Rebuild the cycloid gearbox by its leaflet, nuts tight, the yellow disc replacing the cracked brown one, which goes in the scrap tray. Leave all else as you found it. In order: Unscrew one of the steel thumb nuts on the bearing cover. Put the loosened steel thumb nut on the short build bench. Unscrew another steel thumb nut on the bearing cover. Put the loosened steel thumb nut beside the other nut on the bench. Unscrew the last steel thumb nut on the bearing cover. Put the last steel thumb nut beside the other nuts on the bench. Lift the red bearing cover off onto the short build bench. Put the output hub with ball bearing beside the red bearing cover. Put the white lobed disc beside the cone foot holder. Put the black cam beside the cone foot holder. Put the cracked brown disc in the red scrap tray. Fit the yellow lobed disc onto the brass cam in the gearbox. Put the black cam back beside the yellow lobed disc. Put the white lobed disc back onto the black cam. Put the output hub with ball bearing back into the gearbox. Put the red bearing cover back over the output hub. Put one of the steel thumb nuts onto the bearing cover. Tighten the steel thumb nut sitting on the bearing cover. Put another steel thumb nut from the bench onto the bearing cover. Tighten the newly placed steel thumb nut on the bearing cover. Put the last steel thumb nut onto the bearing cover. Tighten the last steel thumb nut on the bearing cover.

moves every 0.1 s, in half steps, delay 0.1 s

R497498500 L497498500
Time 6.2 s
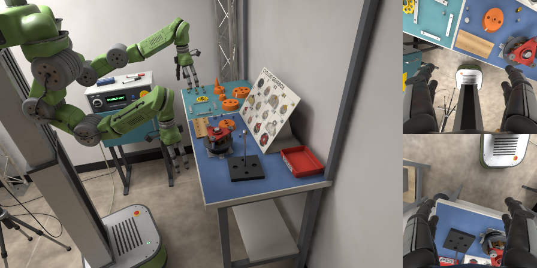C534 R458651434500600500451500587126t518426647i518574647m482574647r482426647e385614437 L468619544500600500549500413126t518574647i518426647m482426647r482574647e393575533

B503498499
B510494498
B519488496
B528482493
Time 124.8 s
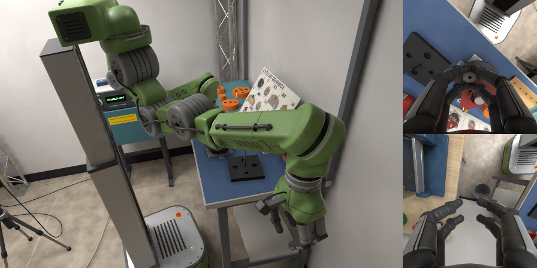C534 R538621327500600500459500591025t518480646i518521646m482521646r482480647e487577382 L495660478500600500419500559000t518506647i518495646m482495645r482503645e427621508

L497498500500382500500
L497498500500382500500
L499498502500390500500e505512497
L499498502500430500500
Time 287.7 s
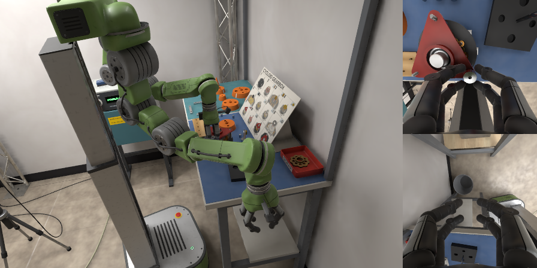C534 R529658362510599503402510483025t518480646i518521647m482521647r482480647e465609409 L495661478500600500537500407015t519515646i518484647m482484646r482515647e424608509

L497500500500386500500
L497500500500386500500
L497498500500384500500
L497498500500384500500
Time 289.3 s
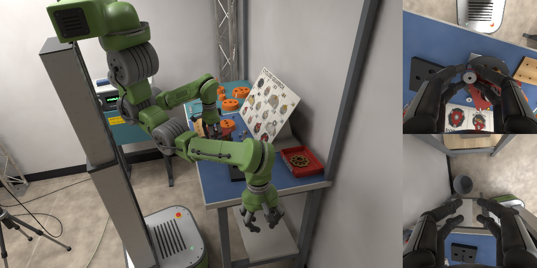C534 R529658362510599503402510483025t518480646i518521647m482521647r482480647e465609409 L495661478500600500441500581014t519515646i518485647m482485646r482515647e427622507

L497498500498386499500e501500498
L497498500498386499500e501498498
L497500500500386500500
L497498500500384500500
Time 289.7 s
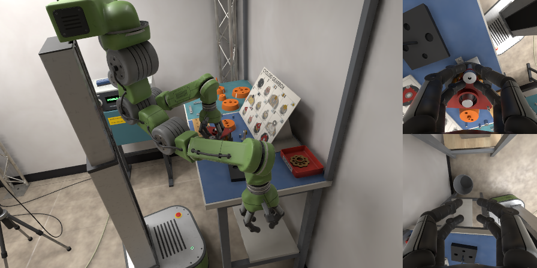C534 R529658362510599503402510483025t518480646i518521647m482521647r482480647e465608409 L495661478500600500402500520014t519515646i518485647m482485646r482515647e427622507

L499498502498392499500
L499498502498432499500
L497500503500476500500
L496500502
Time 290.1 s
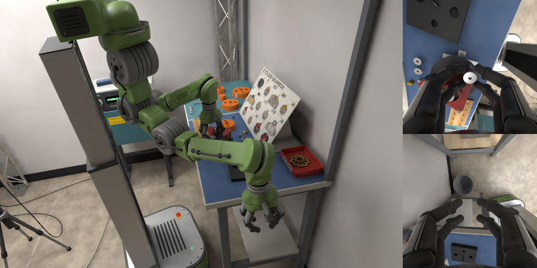C534 R529658362510599503402510483025t518480646i518521647m482521647r482480647e465608409 L495661478500600500409500459014t519515646i518485647m482485646r482515647e428625507

hold
L497498500t500498500i500503500m500502500r500497500
L497498500500502500500t500496500i500505500m500505500r500495500
L497498500500504500500t500496500i500505500r500495500
L497498500500506500500t500496500i500505500m500505500r500495500
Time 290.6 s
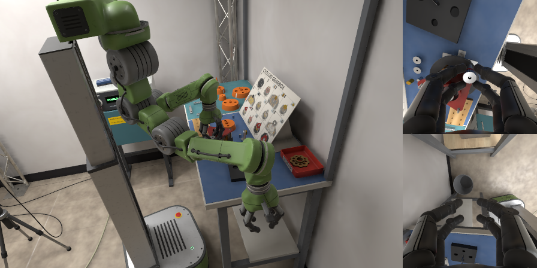C534 R529658362510599503402510483025t518480646i518521647m482521647r482480647e465608409 L495661478500600500408500460009t519512646i518488647m482487647r482512647e428625507

Re501502498 L499498502500506500500t500496500i500505500m500505500r500495500e499492502
L499498502500506500500t500496500i500506500m500505500r500495500
L497498500500506500500t500496501m500505500r500495500
Lt500496500m500504500
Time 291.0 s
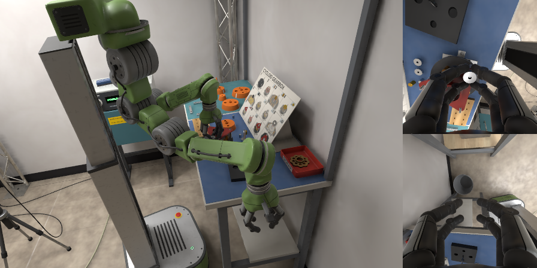C534 R529658362510599503402510483025t518480646i518521647m482521647r482480647e465609409 L495661478500600500407500464000t519508646i518493647m482492647r482507647e428624507

L497500500498512499500t500497498i500507497m500506497r500494497
L497500500498550499500t500493496i500513494m500512494r500488494
L496498502500590500500m500512495
L497498500500610500500t500493497i500513494m500512495r500487495
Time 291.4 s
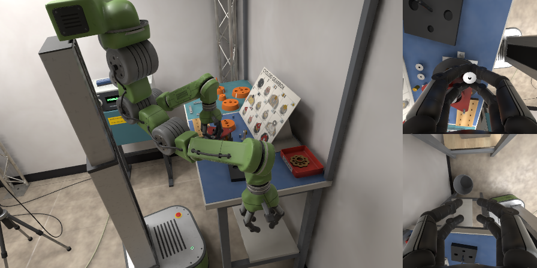C534 R529658362510599503402510483025t518480646i518521647m482521647r482480647e465609409 L495661478500600500402500480000t519506646i518494647m482494647r482506647e428624507

L497498500500614500500t499492497i500514494m500513494r500486494
L496498502500614500500t499491496i500515493m500514493r500485493
L497498500500614500500m500515493r500484493
L497500500500614500500t500491496
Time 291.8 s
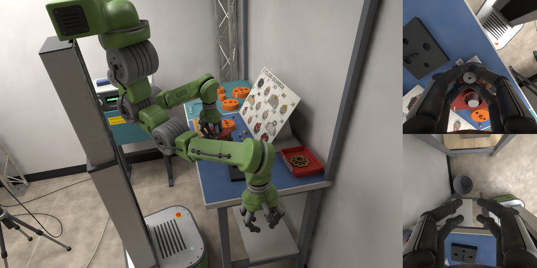C534 R529658362510599503402510483025t518480646i518521647m482521647r482480647e465609409 L495661478500600500419500558000t519506646i518494647m482494647r482506647e427621508

L497500500498614499500
L497498500498614499500
L496498502500614500500
L497500500500614500500
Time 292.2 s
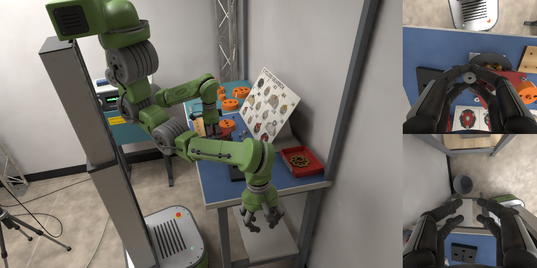C534 R529658362510599503402510483025t518480646i518521647m482521647r482480647e465609409 L495661478500600499499501600000t519506646i518494647m482494647r482505647e426617508

L497500500500614500500
L496498502500614500500
L496498502501614498500
L497500500500614500500
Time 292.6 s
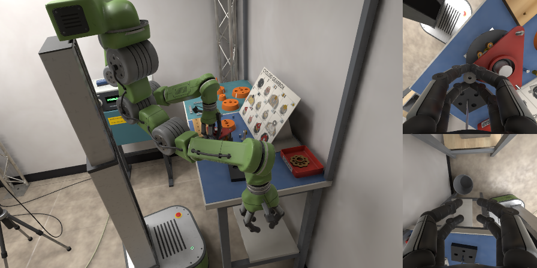C534 R529658362510599503402510483025t518480646i518521647m482521647r482480647e465609409 L495661478499600500574501567000t519506646i518494647m482494647r482506647e425613508

L497500500500614500500
L496498502498614499500
L496498502498614499500
L497500500500614500500
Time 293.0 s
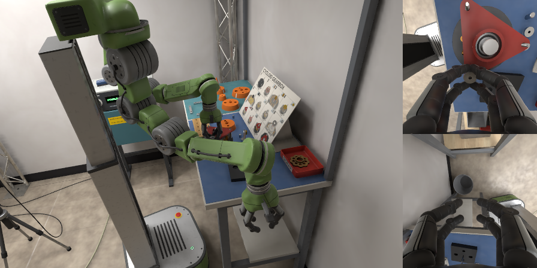C534 R529658362510599503402510483025t518480646i518521647m482521647r482480647e465609409 L495661478500600500600500501000t519506646i518494647m482495647r482506647e425611508

L497500500500614500500
L497500500500614500500
L496498502500614500500
L497498500498614499500
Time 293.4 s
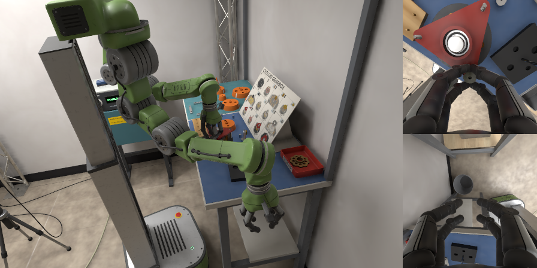C534 R529658362510599503402510483025t518480646i518521647m482521647r482480647e465609409 L495662478499600500568501426000t519505646i518494647m482495647r482506647e425607508

L497500500498614499500
L496498502498614499500i500516492e499500502
L497498500500614500500
L497500500500616500500e501502498
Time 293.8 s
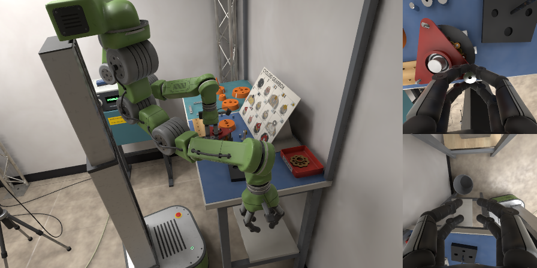C534 R529658362510599503402510483025t518480646i518521647m482521647r482480647e465609409 L495662478500600500490500400000t519505646i518494647m482495647r482505647e424605509

Re499492502 L497498500500606500500e500504500
L497498500500568500500
hold
Lt499494497i500512494m500510495r500488494
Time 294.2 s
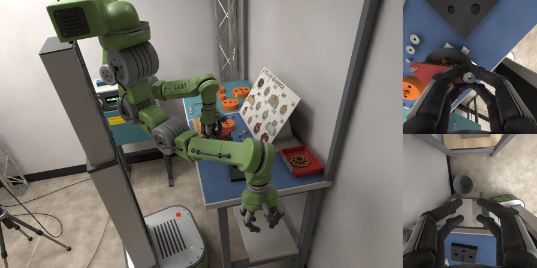C534 R529658362510599503402510483025t518480646i518521647m482521647r482480647e465608409 L495662478500600500428500431000t519504646i518495647m482496646r482504647e424605509

Li500514493m500512494r500486493
Li500515493
L497498500498498499500t500499498i500508495m500504497r500494495
L497496500498490499500t500511500i500493499m500490500r500509499
L499496502500460500500t500518501i500483500m500480501r500519500
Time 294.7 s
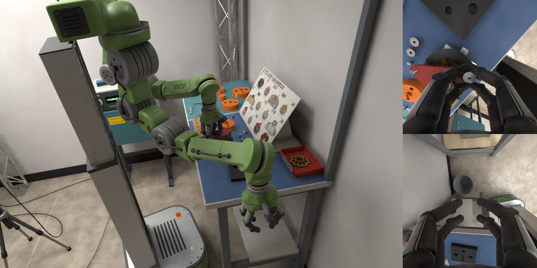C534 R529658362510599503402510483025t518480646i518521647m482521647r482480647e465608409 L495662478500600500427500431000t519505646i518494647m482497646r482504647e424605509

L499496502500426500500t500517501i500481500m500478501r500522501
L496498502500410500500i500485501m500482501r500516501
L496500502500408500500i500493500m500493500r500507500
L497500500500408500500i500498500m500499500r500501500
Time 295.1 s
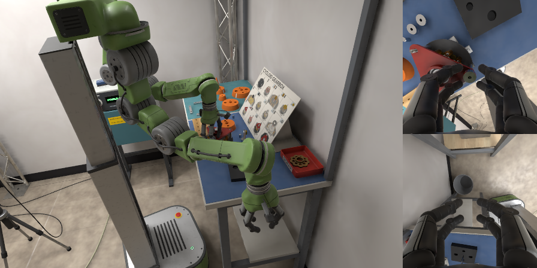C534 R529658362510599503402510483025t518480646i518521647m482521647r482480647e465608409 L495661478500600500465500406030t519524646i518477647m482476646r482523646e424607509

L497500500500406500500
L494500498500406500500
L488500496502408501500
L489498491500408500500
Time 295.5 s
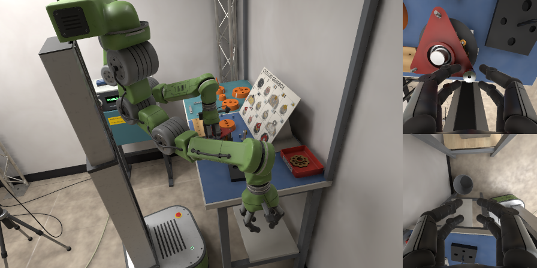C534 R529658362510599503402510483025t518480646i518521647m482521647r482480647e465608409 L494661478500600500532500405032t519524646i518476646m482475646r482525646e425611509

L492498488500406500500
L494500485500406500500
L500500484500414500500
L500498490500446500500
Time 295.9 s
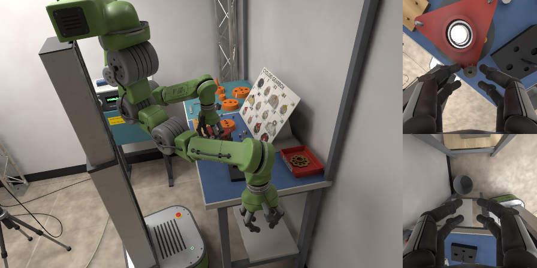C534 R529658362510599503402510483025t518480646i518521647m482521647r482480647e465608409 L493661475500600500589500454033t519524646i518475646m482475646r482525646e425615507

L498498496500480500500
hold
hold
L497498503500502500500t500498500i500502500m500502500r500498500
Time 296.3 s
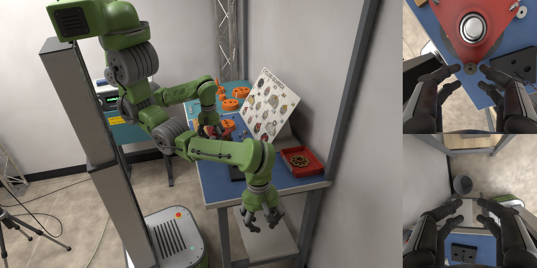C534 R529658362510599503402510483025t518480646i518521647m482521647r482480647e465608409 L493661474500600500595500469033t519524646i518475646m482475646r482525646e426615507

L497498503500504500500t500492500i500508500m500508500r500492500
L497498500500506500500t500499500i500503500m500502500r500498500
L497500500500506500500t500494498i500510497m500510497r500490497
L496500502500506500500t500489496i500516494m500516494r500484494
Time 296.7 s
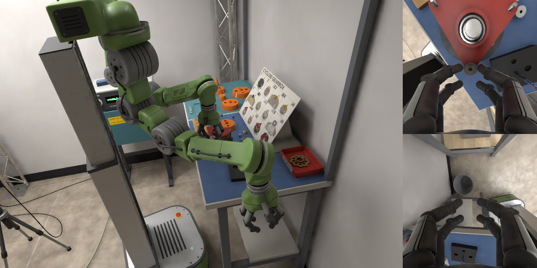C534 R529658362510599503402510483025t518480646i518521647m482521647r482480647e465608409 L493661474500600500594500466025t519521646i518480646m482480646r482520646e426615507

L495498503500512500500t500483494i500523491m500523491r500477491
L491498505500550500500m500516493r500484493
L487498510500592500500t500484494m500510496r500490496
L484498513498614499500i500522491
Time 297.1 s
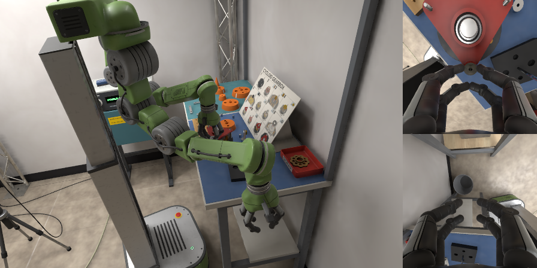C534 R529658362510599503402510483025t518480646i518521647m482521647r482480647e465608409 L492661475499600500582501443019t519518646i518483646m482494641r482506641e424614508

L487498516498616499500
L492498517500616500500
L496498517501610498500
L494500511500572500500
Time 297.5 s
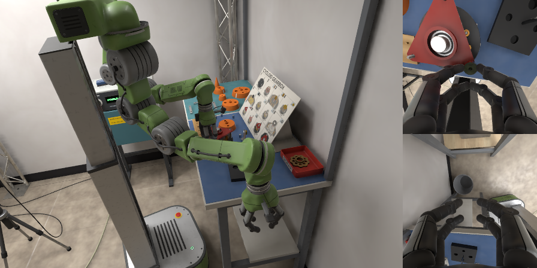C534 R529658362510599503402510483025t518480646i518521647m482521647r482480647e465608409 L491661478500600500512500401019t520518646i518483646m482494642r482506642e421610510

hold
hold
hold
Lt499488496i501516494m500507497r500493497
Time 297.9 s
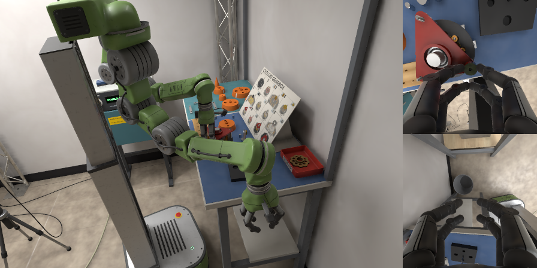C534 R529658362510599503402510483025t518480646i518521647m482521647r482480647e465608409 L491661479500600500491500400019t520518646i518483646m482494642r482506642e421610510

Lt500496499i500506498m500502499r500498499
Lt500501500i500499500m500499500r500501500
Lt500501500i500499500m500499500r500501500
Lt500502500i500499500m500498500r500502500
Lt500502500i500499500m500498500r500502500
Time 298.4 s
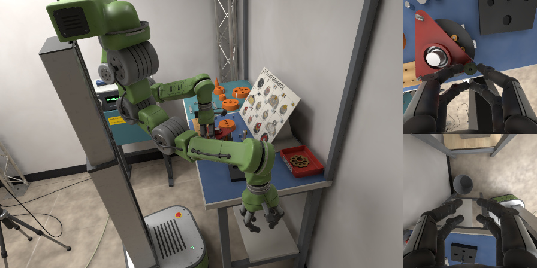C534 R529658362510599503402510483025t518480646i518521647m482521647r482480647e465608409 L490661479500600500491500400023t520520646i518481646m482493642r482507642e421610510

Lt499506500i500495500m500492501r500508501
Lt499505500i500494500m500488503r500513503
Lt499502500m500487503r500513503
Lt499500500i500498500m500490503r500510503
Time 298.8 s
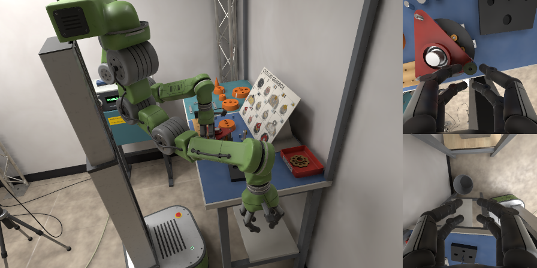C534 R529658362510599503402510483025t518480646i518521647m482521647r482480647e465608409 L490661479500600500491500400032t519525646i518477646m482486643r482514643e421610510

Lm500494502r500506502
Lm500496501r500504501
hold
hold
